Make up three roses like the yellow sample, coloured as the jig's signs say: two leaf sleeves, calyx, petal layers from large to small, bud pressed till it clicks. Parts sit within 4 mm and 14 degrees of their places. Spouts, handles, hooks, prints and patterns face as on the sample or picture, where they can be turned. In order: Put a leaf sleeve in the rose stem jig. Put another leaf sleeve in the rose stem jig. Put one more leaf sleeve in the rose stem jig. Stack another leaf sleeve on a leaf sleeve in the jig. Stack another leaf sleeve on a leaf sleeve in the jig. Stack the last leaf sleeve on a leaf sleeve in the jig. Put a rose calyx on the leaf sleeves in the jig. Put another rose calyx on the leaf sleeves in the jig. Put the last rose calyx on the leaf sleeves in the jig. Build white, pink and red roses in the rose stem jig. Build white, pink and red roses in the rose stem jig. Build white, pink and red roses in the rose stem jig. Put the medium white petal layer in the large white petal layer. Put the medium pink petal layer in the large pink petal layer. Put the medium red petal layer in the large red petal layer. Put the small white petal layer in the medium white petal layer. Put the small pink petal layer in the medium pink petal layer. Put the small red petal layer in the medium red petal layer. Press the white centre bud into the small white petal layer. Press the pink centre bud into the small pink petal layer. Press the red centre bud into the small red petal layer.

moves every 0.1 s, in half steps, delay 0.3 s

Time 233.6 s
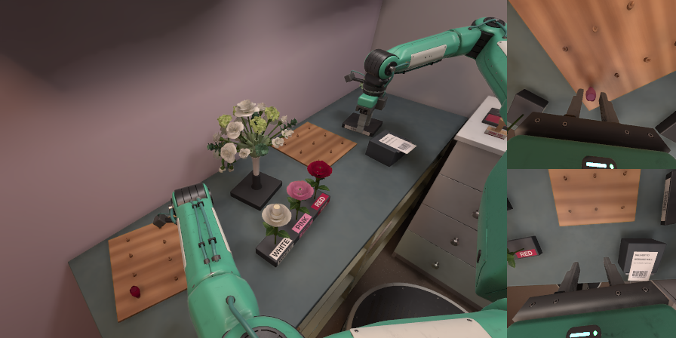C540 R593622449500600500563500578047e682559477 L466658348501600500520500598031e504580266

L502498500500500500483
hold
hold
hold
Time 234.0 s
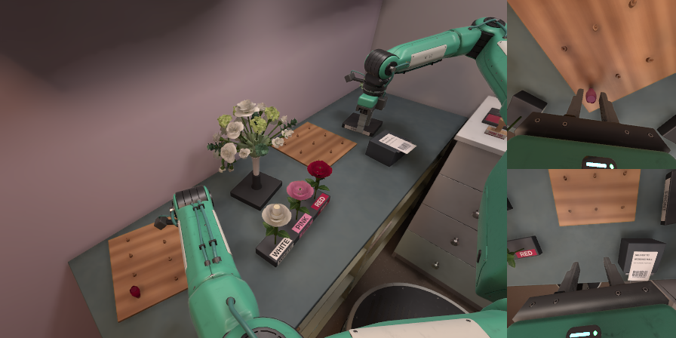C540 R593622449500600500563500578047e682559477 L466659347500600500520500598031e504581266

L502494498
L502478498
L502458498
L504436499500502500500e502472500
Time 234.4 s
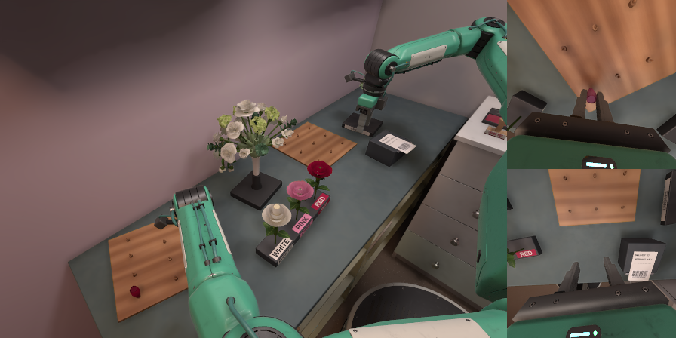C540 R593622449500600500563500578047e682559477 L466659348501600500520500598018e504580266

L508420501500506500500e504464497
L519406505500510500500e504456501
L530400509500514500500
L543402515500516500500
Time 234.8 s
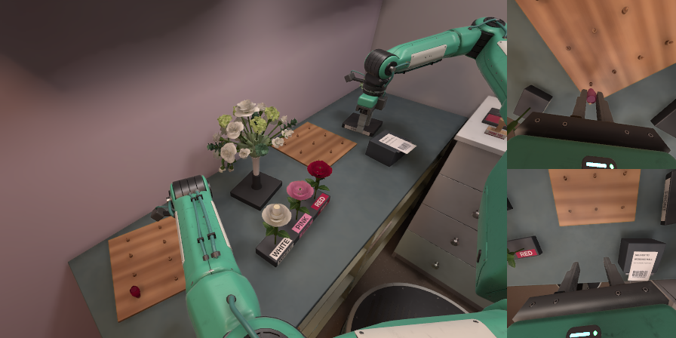C540 R593622449500600500563500578047e682559477 L467646348500600500522500598018e505575264

L555410518500516500500
L568420520500516500500
L578430522500516500500e506464511
L587442527498516500500e507464517
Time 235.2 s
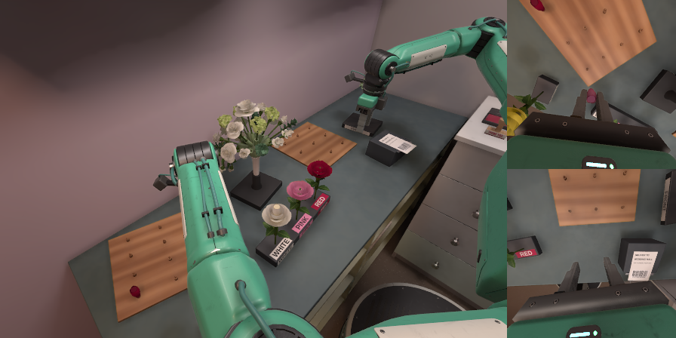C540 R593622449500600500563500578047e682559477 L475626351500600500532499595018e506566263

L592450530500516500500e506468523
L594462534500516498500
L597472537500516498500
L596484542500516498500
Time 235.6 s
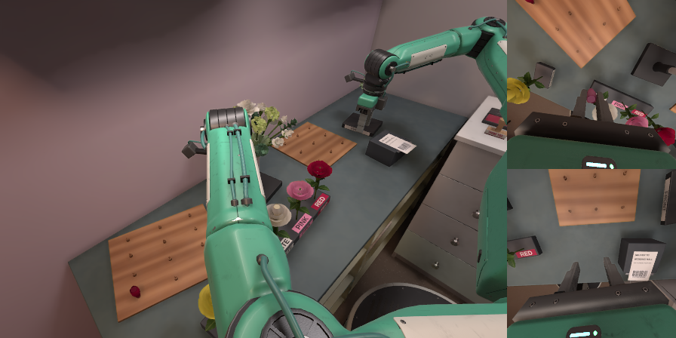C540 R594622449500600500563500578047e682559477 L493613357499600500543500590018e508559265

L595494548500516500500
L592506554500516500500e502488564
L586516557502514500500e505490570
L570528556502512498500
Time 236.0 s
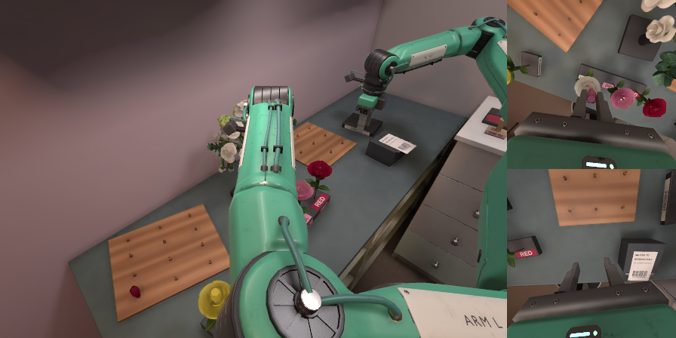C540 R593622449500600500563500578047e682559477 L513609367500600500554500584018e508555274

L552536548500510498500
L532534533500506500500
L515528516
L505516503
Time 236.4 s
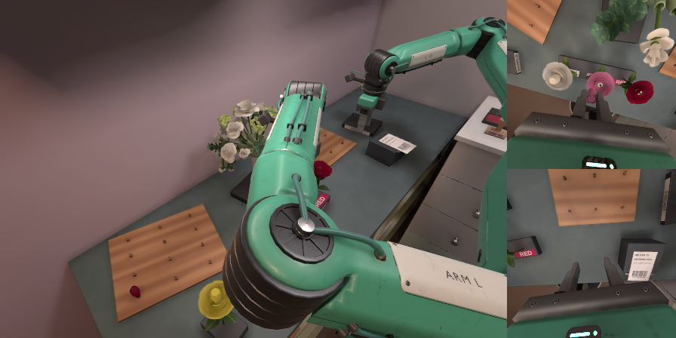C540 R594622450500600500563500578047e682559477 L528615379500600499562500579018e509555289

L500504498502500500500
hold
hold
hold
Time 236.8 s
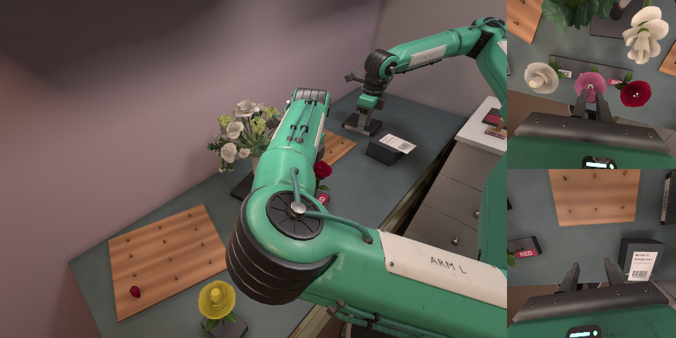C540 R593622449500600500563500578047e682559477 L530619382500600500562500578018e509557292

hold
L501498496
L499498494
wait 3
L502502498
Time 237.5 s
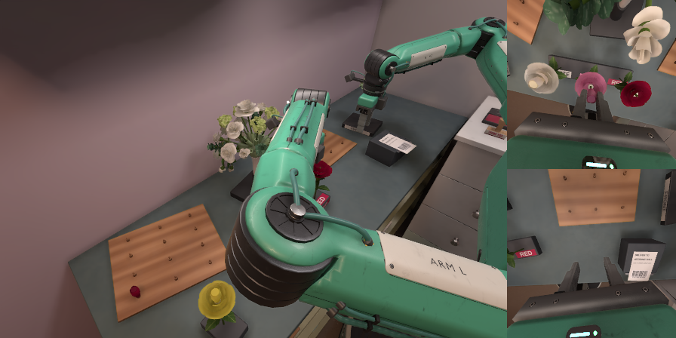C540 R594622450500600500563500578047e682559477 L530619381500600500562500578018e509557291

L504506499
L504508499500502500500
L502510498
L500510498
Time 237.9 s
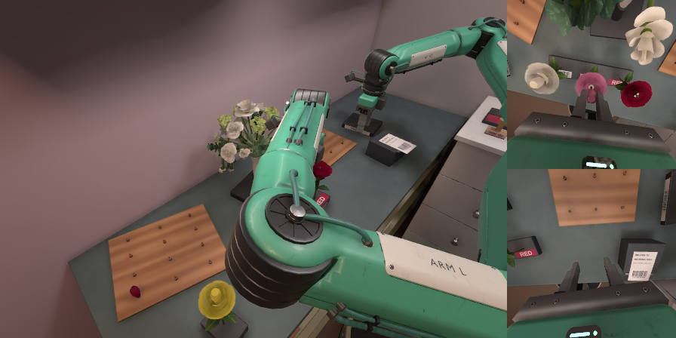C540 R594622449500600500563500578047e682559478 L530620381500600500562500578018e509557291

L500508498
L502508498
L502510498
L502510498
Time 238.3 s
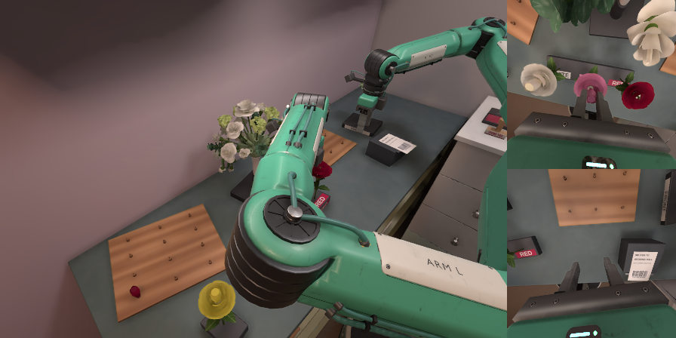C540 R593622449500600500563500578047e682559477 L530622382500600500563500578018e508558292

L502510498
L504514497
L504516497e501502506
L504520497
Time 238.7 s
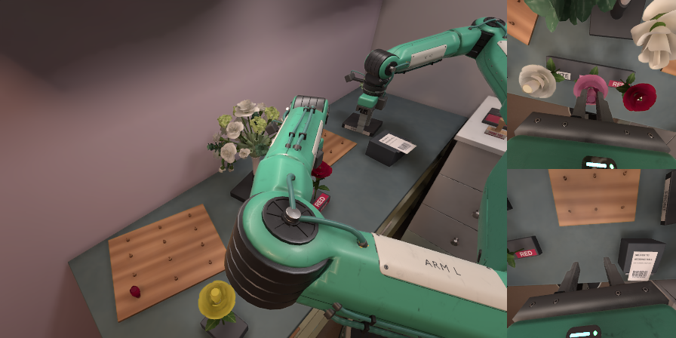C540 R594622449500600500563500578047e682559477 L530624381500600500563500578018e508559292

L504526497
L504528497
L500500498500500500500
L502500498
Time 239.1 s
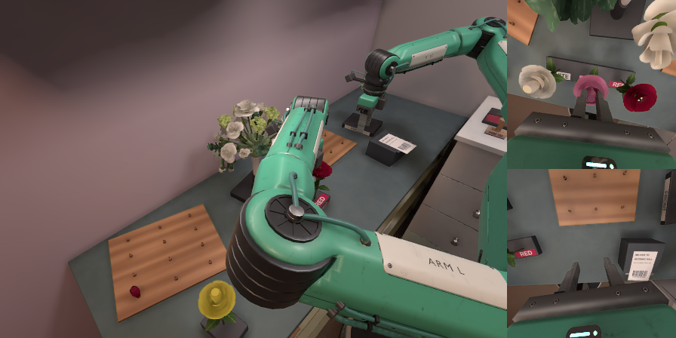C540 R594622449500600500563500578047e682559478 L530624381499600500563500578018e508558292

hold
hold
hold
hold
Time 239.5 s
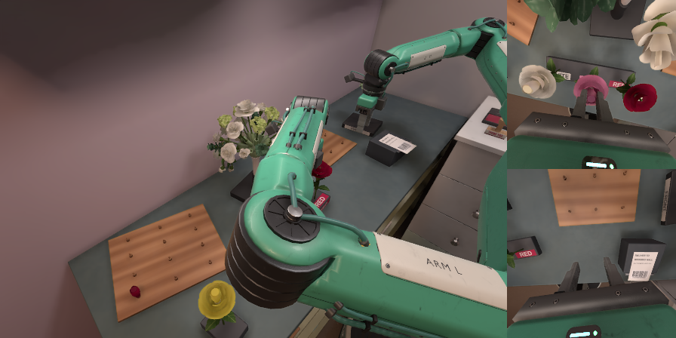C540 R593622450500600500563500578047e682559477 L530624381499600500563500578018e508558292

L504496497500500498500
L504494497
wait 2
L502498498500500500500
hold
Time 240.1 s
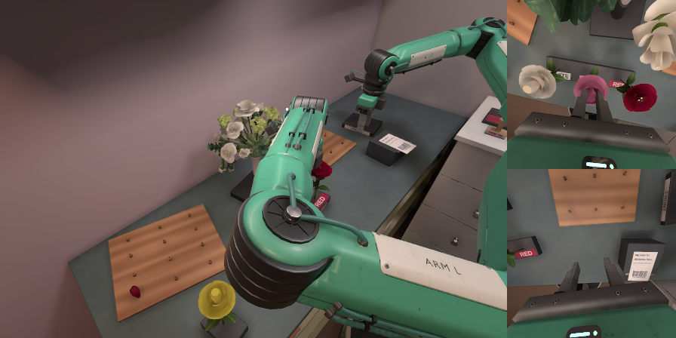C540 R593622450500600500563500578047e682559477 L530624381500600500563500578018e508559291

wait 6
L502498498500500500513
hold
hold
hold
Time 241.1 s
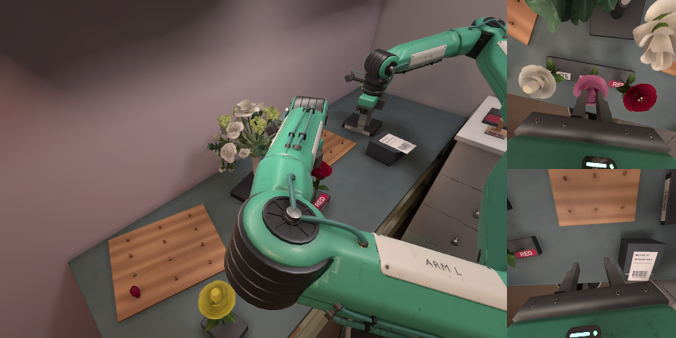C540 R593622449500600500563500578047e682559477 L530624381500600500563500578022e508559291

L499492496
L499468494
L494444487500498500500
L474442462500496500500
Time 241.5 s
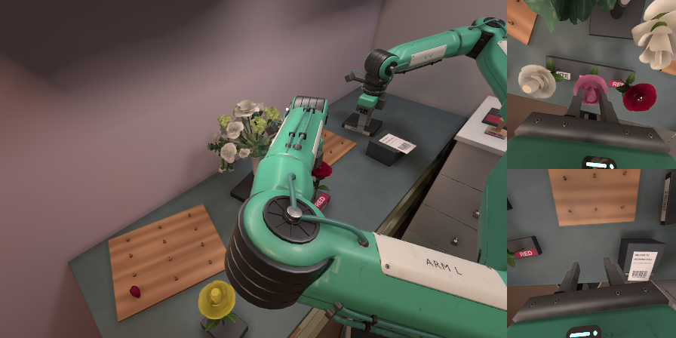C540 R594622450500600500563500578047e682559477 L530623381500600500563500578031e508558291

L447454435500494500500e497488432
L427474422500490500500e495500420
L417492424500488500500e496510422
L412504431500488500500e497518432
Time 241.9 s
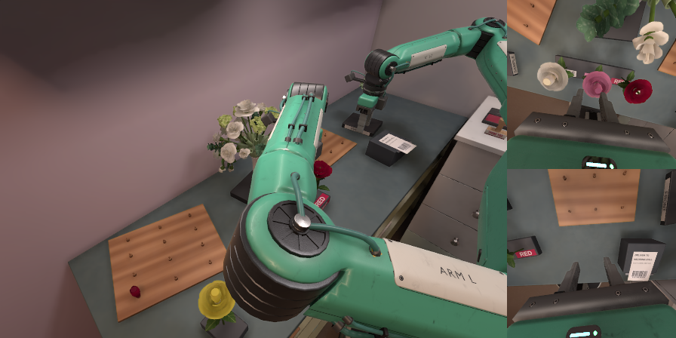C540 R594622450500600500563500578047e682559477 L524612374500600500561500579031e509555282

L409510437500488500500e499520441
L406516442498486500500e498522452
L404518446498486502500e498524462
L403522451500488502500e499522468
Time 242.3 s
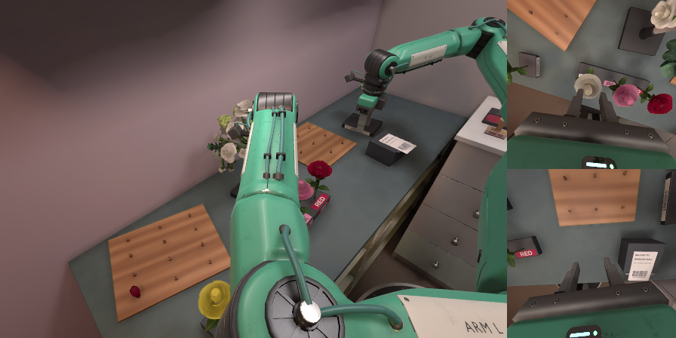C540 R594622449500600500563500578047e682559477 L506613359501600500554499584031e508558266

L403526453500488500500e498524476
L402526455500488500500e498520486
L402528459500488502500
L401530461500488502500
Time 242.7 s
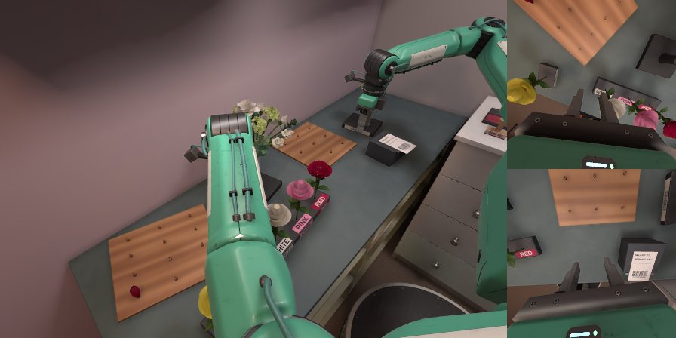C540 R593622449500600500563500578047e682559478 L485618348501600500545500589031e508563258

L403534461500488502500
L403536463500486502500
L403538465500486502500e490520528
L404542469500488500500e490520540
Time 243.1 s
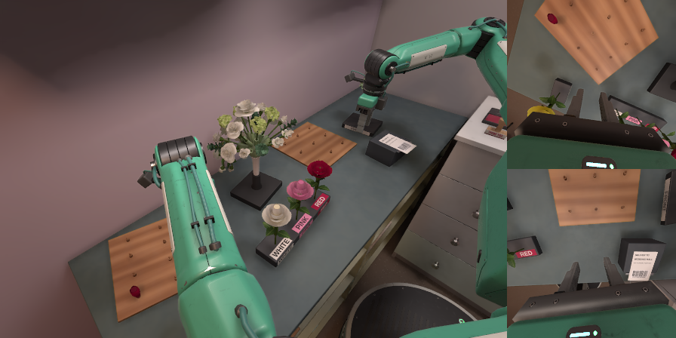C540 R593622449500600500563500578047e682559477 L463624339501600500537500593031e507567257

L406544468500488502500
L408550468500488502500
L412554467500488502500
L427558471500490502500
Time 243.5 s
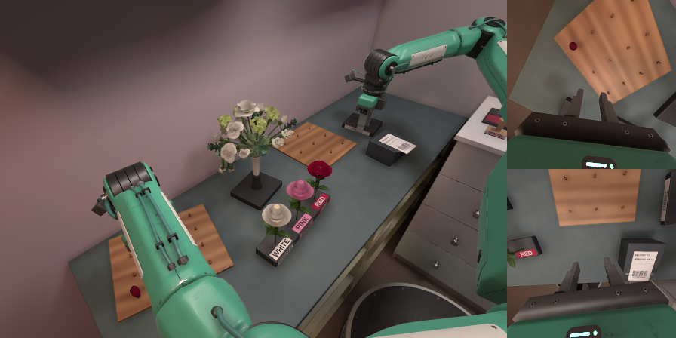C540 R593622449500600500563500578047e682559477 L442634332501600500528500596031e505572263

L442558477498492502500
L465548485
L485534494
L498514498
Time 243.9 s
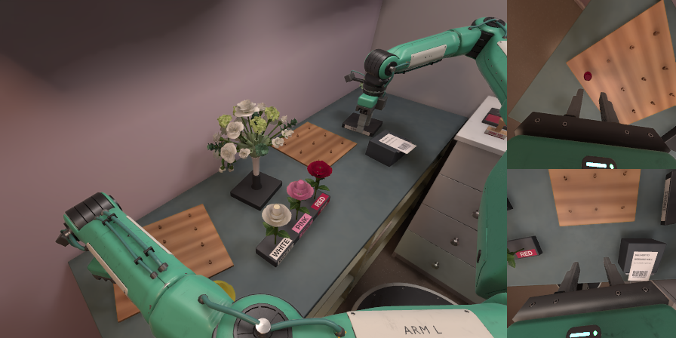C540 R593622449500600500563500578047e682559477 L426646325501600500520500598031e504581274

L502502502
hold
hold
hold
